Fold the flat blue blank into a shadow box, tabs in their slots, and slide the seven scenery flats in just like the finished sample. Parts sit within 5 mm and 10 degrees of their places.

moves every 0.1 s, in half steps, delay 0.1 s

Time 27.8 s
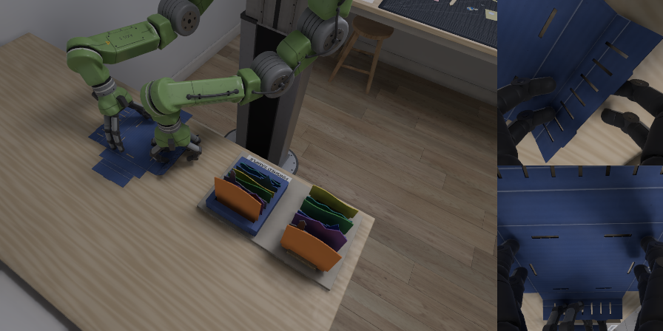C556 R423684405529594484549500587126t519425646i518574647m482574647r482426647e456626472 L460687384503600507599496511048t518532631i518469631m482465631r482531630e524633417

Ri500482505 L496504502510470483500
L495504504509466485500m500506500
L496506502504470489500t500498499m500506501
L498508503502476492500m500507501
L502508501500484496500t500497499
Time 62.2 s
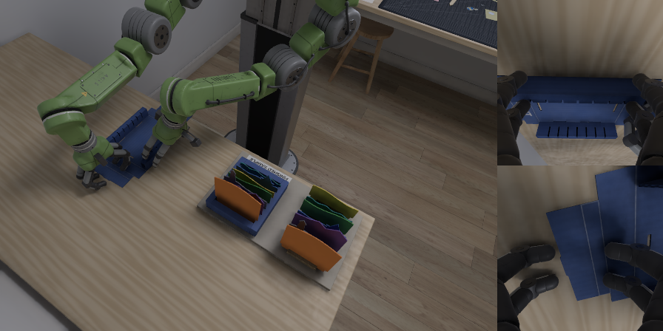C556 R413689368509599504565491576048t518468629i518532630m482532630r482468630e442617434 L450679389468593517451499413116t518566647i518434647m482432646r482565646e533629421

R504504512502504497500t500500502 Lm500505502
R503502507503504495500t501500502
R501500505508504498500 Lm500506502r500502500
R501498505512504503500t501502501
R501498505519504511500t500503500 Lr500503500
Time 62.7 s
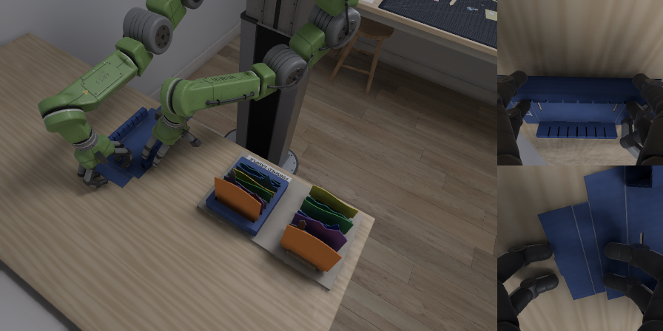C556 R414688369510599507567488573051t519465631i518532630m482532630r482468630e442615432 L450679389468593518451499413116t518566647i518434647m482432646r482565646e533629421

R501496505524504519500 Lm500507502
R501496505525504524500t500505499
R502496504521504527500t500506498 Lm500508503
R504496505519500527500t500507498
R503496507517494526500 Lm500508503
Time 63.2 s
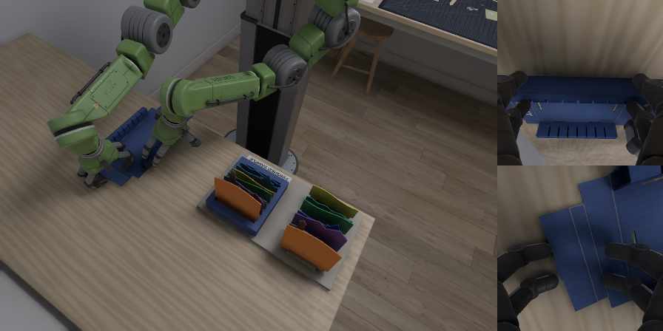C556 R413687370488596527571489569051t519465632i518532630m482532630r482468630e446610424 L450679389468593518450500413116t518566647i518434647m482432646r482565646e533629421

R504498509515488518500t499507497 Lm500509503r500504501
R504500509512484507500
R505500508510482499500t500507497 Lr500504500
R505500508509480496500t500507498 Lm500509502
R505500508508476495500t500507499e509510508
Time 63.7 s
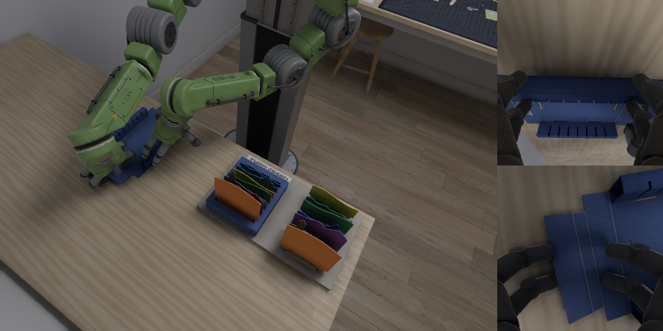C556 R413686371477592533562487577049t518467631i518532630m482532630r482468630e449607421 L450679389468593518450499413116t518566647i518434647m482433647r482566648e533629421

R506500510508470495500e511520513 Lr500504499
R503496507507466492500t500500501r500502500
R501496503506464490500t500498501r500503500 Lm500509503r500503499
R499498497504464489500t501496501r500504499
R500498496505466487500t501495501 Lr500503499
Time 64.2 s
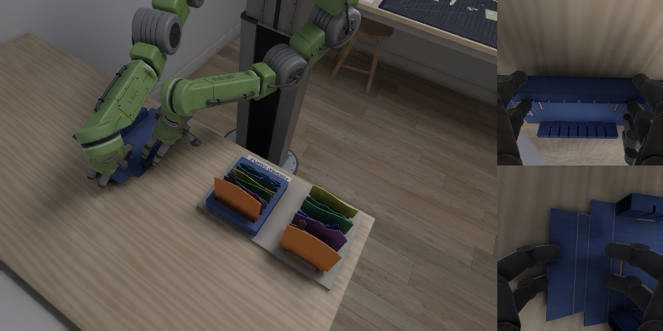C556 R414685372474591531536479591042t518474629i518532630m482532630r482464632e451610424 L450679389468593518450500413116t518566647i518434647m482433646r482566647e533629421

R503500495505466484500t500494502r500506498 Lm500510503r500503499
R505500496503466479500t500492503r500508498
R508504502499474474500t500491504
R513508510495484469500t500490504r500512496 Lr500499501
R519510516493496473500r500514495 Lm500512503r500498501
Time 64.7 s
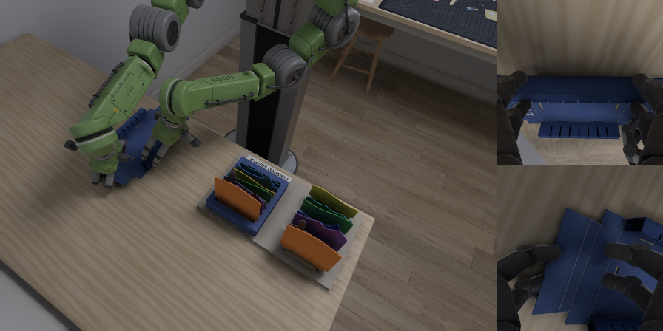C556 R414685371482595527508474596042t519474627i518532630m482532630r482459633e449609426 L450679389469593518451500413116t518566647i518434647m482432646r482570645e533629421

R522512522490510478500t500489505r500517493 Lr500497501
R525508524488516481500t500490506r500520492 Lm500515503r500496501
R522498522488514486500r500521490 Lm500518504
R520486521486512489500t500491508r500522489 Lm500522505r500498501
R521476524482508491500t500491509r500522487 Lm500523506
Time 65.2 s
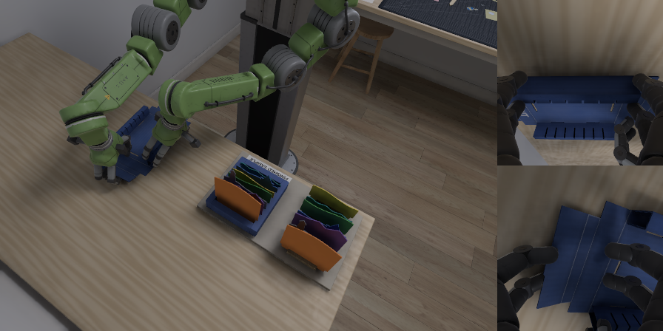C556 R418685374496598518514483598043t518473624i518532630m482532630r482460635e450615436 L450680389470593520450502413116t518566647i518434647m482426644r482565646e533629420

R517478522482502494500r500523486 Lm500523505
R514490515491500492500t500492509r500524484 Lm500524506
Lm500526506
Rt500492510r500524484 Lm500527506
Rr500525484 Lm500528506
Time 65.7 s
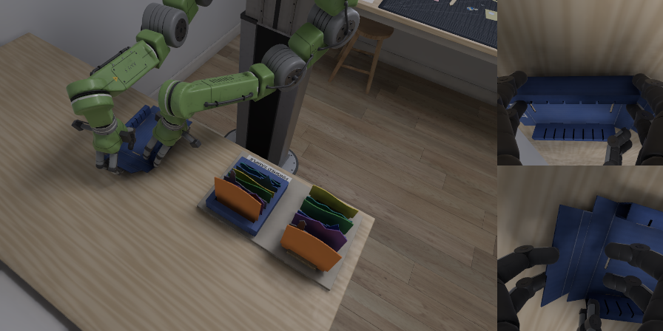C556 R420680377495599509517492598042t518474623i518532630m482532630r482461636e452617443 L450680390470593520450502413116t518566647i518434647m482428645r482566647e533629420

Lm500529506
R506506506500500496500 Lm500530505
R503504502505500503500t499491511 Lm500531505
R500504496508500510500 Lm500532505
R498502492508500510500t499490511 Lm500533505
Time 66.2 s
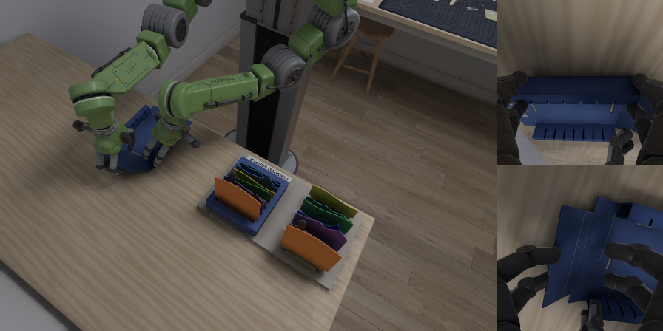C556 R420680376490599512518490598040t518476624i518532630m482532630r482463635e453616440 L451680390471593520450503414116t518566647i518434647m482429645r482566647e532629420

R496500488506498506500t500488511 Lm500534505
R493498484t500487510 Lm500534505
R491496480497500493500t500485510 Lm500534505
R490494478492500486500t500484509 Lm500532505
R488496477487500478500t500482509
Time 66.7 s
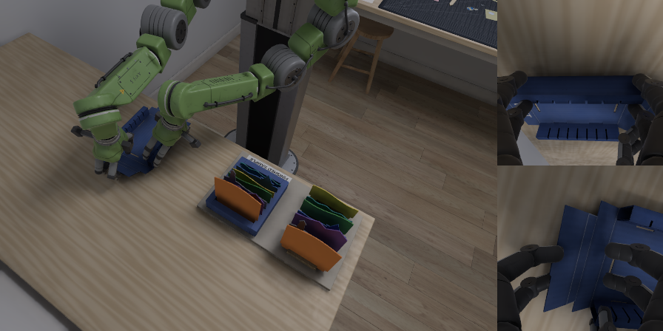C556 R418681372484597516518487597038t518477626i518532630m482532630r482466634e452614434 L450680390470593520450503414116t518566647i518434647m482438647r482568646e532629420

R486496477486500473500r500518485 L503518499m500524503
R488496481488500477500t500480510r500517485 Lm500519502r500497501
Rt500478511 Lm500514502
Rt500477512r500516485 Lm500510502r500494502
R498492496493498491500t500476512r500516485 Lm500507502
